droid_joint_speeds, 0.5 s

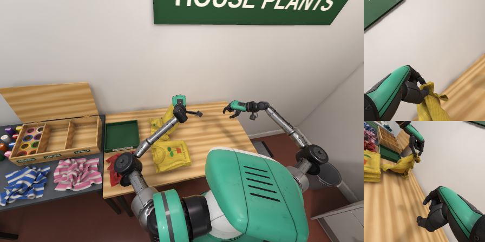R joints 80 76 -67 95 113 -50 -35, 565 -304 205, 19 18 -96, 68 68 27, 21, tips 15 22 124, 15 72 125, 7 43 74, -10 41 66, -22 39 60. L joints 78 25 -63 96 22 -64 52, 656 -8 252, 49 -12 -86, -84 22 -50, 0, tips 16 -43 122, 16 -59 124, 7 -45 62, -10 -43 56, -22 -42 51. Torso joints 232. Base. Camera -31 246 971, 60 -24 -76, -26 -96 10

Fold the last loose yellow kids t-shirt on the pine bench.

[0.00, 0.00, 0.00, 0.00, 0.00, 0.00, 0.00, 0.78, 0.000, 0.000, 0.000, 0.000, 0.000, 0.000, 0.000, 0.000, 0.000, 0.000, 0.000, 0.000, 0.000, 0.000, 0.000, 0.00, 0.00, 0.00, 0.00, 0.00, -0.01, 0.00, 1.00, 0.000, 0.000, 0.000, 0.000, 0.000, 0.000, 0.000, 0.000, 0.000, 0.000, 0.000, 0.000, 0.000, 0.000, 0.000, 0.000, 0.000, 0.000, 0.000]
